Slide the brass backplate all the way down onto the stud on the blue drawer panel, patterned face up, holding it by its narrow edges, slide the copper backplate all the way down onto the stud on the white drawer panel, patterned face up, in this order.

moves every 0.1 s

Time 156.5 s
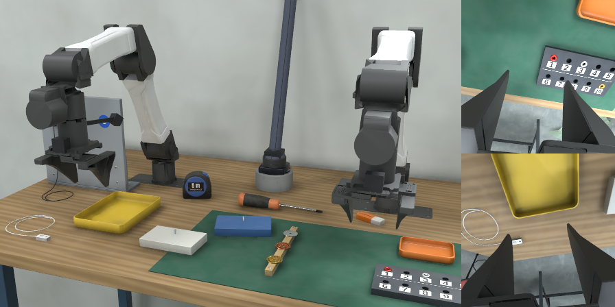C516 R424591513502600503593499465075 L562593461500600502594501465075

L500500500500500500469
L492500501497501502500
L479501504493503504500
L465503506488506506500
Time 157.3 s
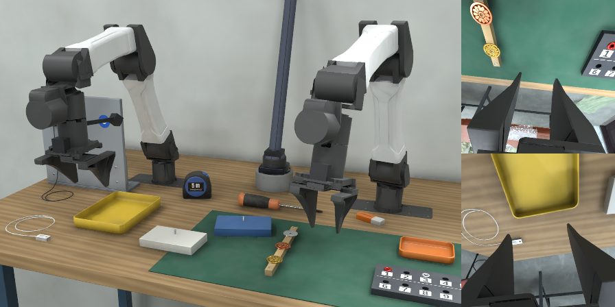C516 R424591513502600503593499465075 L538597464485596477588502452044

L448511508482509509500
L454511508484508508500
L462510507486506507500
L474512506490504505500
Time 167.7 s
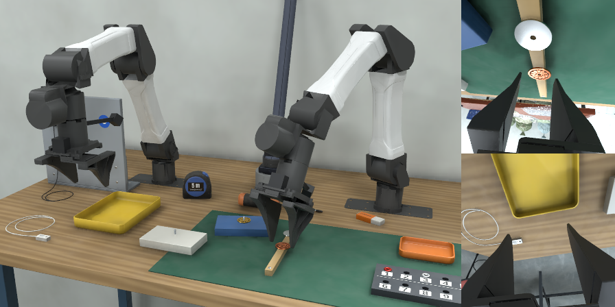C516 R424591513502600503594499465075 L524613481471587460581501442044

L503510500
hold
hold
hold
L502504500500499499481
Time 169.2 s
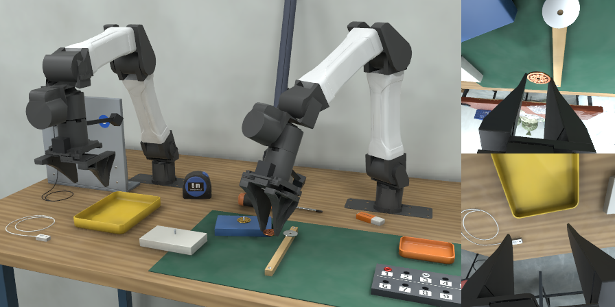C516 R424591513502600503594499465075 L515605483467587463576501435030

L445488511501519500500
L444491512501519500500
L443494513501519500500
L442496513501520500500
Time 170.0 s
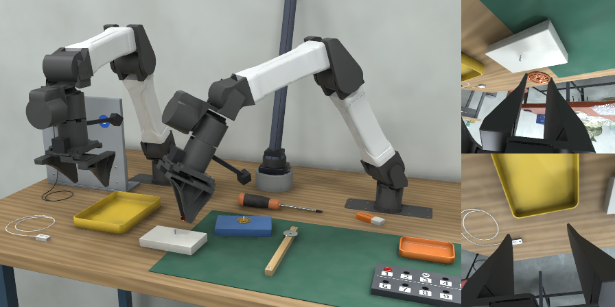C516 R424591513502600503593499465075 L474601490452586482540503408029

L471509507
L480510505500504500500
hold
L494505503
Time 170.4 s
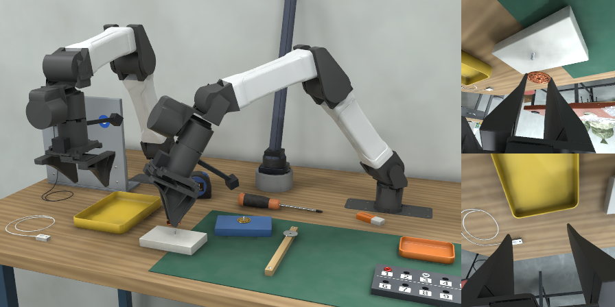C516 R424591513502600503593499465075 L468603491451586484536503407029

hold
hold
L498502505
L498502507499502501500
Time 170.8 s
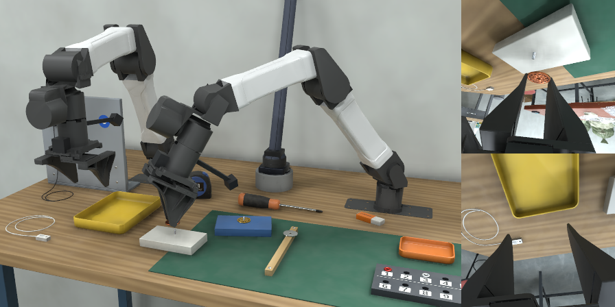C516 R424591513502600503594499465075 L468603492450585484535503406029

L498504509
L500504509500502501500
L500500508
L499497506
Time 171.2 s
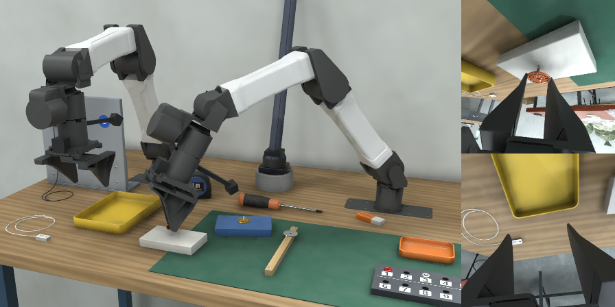C516 R424591513502600503593499465075 L468607494451586485534503406029

L498495505499501502500
L498493504
hold
hold
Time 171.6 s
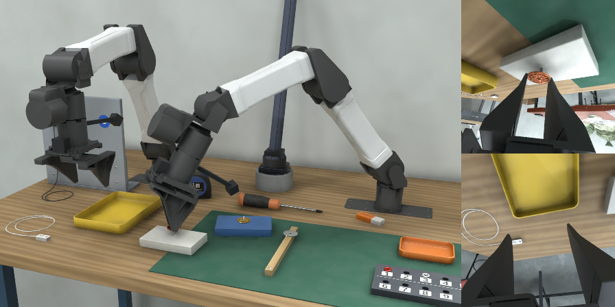C516 R424591513502600503593499465075 L468608495451586485533503406029

hold
L499493499
L500494498
L499494500499500502500
L499494501
L501494496
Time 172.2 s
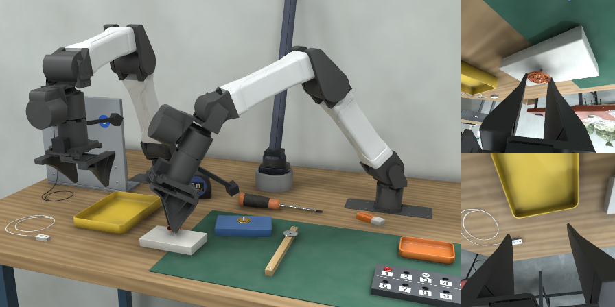C516 R424591513502600503594499465075 L468608494451586485533503406029

L502494493499499502500
L501494495499499502500
L501495496
L502501497500499500500
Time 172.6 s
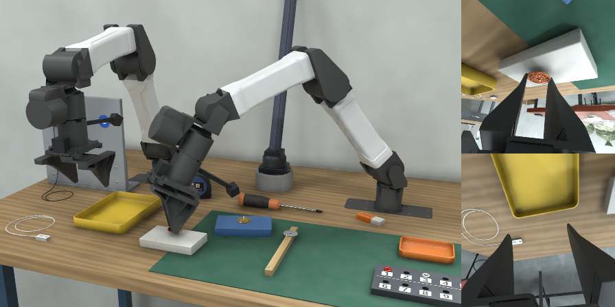C516 R424591513502600503594499465075 L469609494451586485534503406029

L503507497501499499500
L503509497501499498500
L503510498
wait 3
L502510498
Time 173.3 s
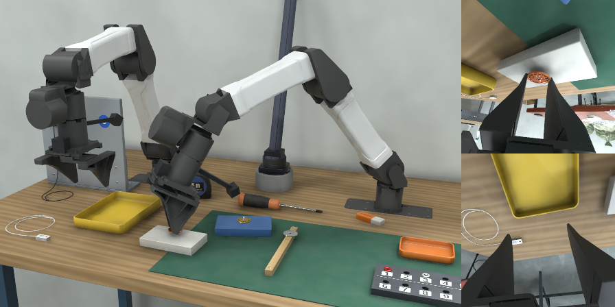C516 R424591513502600503593499465075 L469609494451586485534503406029

hold
L502510498
L502509498
hold
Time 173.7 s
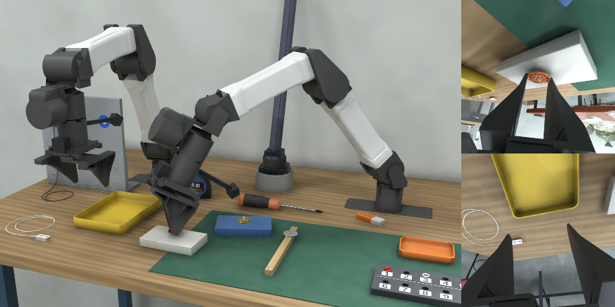C516 R424591513502600503593499465075 L469610494451586485534503406029

L503510499
hold
hold
hold
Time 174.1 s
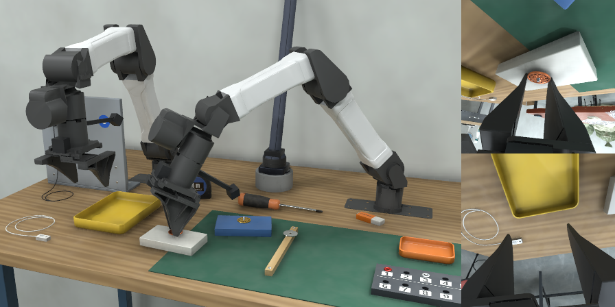C516 R424591513502600503593499465075 L469610494451586485534503406029

L502508498501499498515
hold
L503508498500499498500
hold
L503508497
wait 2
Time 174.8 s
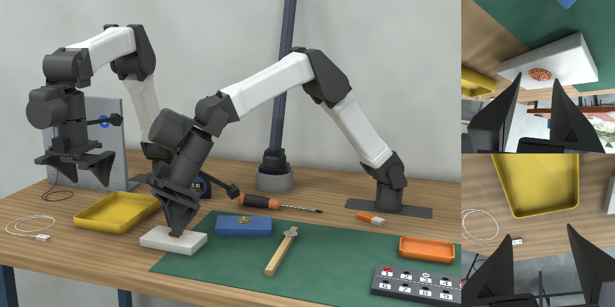C516 R424591513502600503593499465075 L469610494451586486534503406044

L502495498500499500500
L502482497499499501500
L504471498
L507461500
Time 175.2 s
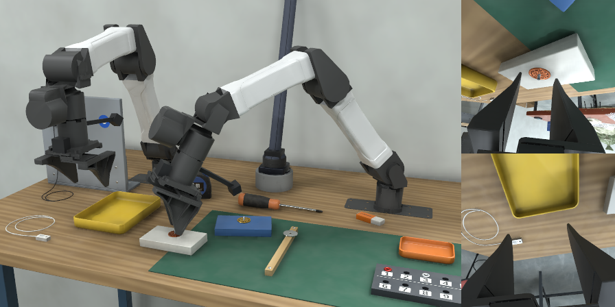C516 R424591513502600503593499465075 L471608495453587486534503406044

L514453502
L522451504498499503500
L524459506
L525473507
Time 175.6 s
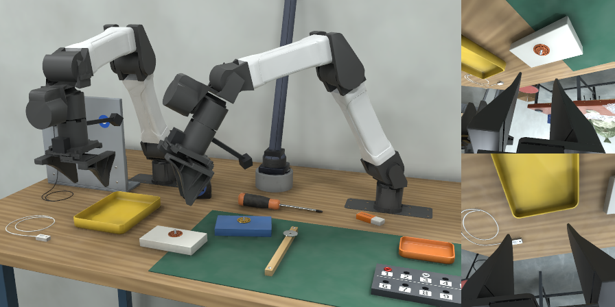C516 R424591513502600503593499465075 L477592497450585485534503406044

L518488505
L512497503501500498500
hold
hold
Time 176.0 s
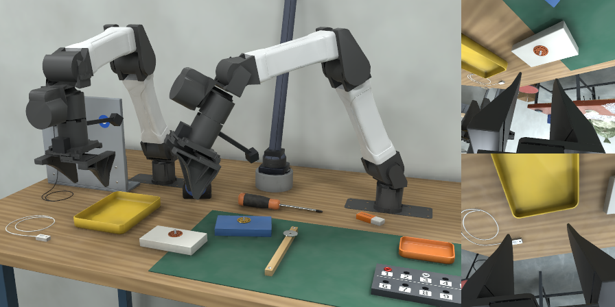C516 R424591513502600503593499465075 L479591498451586486534504406044

hold
hold
hold
hold
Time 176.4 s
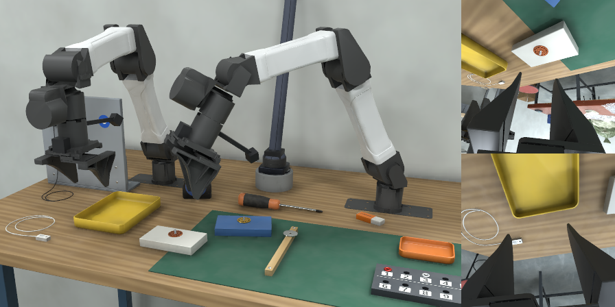C516 R424591513502600503593499465075 L479591498451586485534504406044

hold
hold
hold
hold
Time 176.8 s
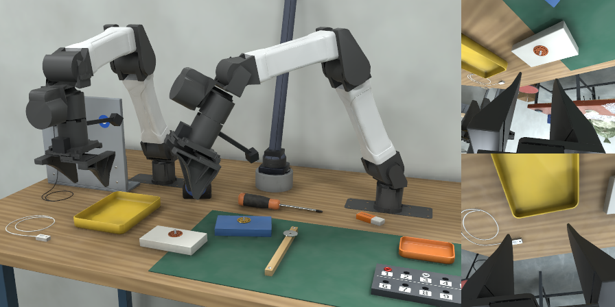C516 R424591513502600503593499465075 L479591498451586485534504406044

done
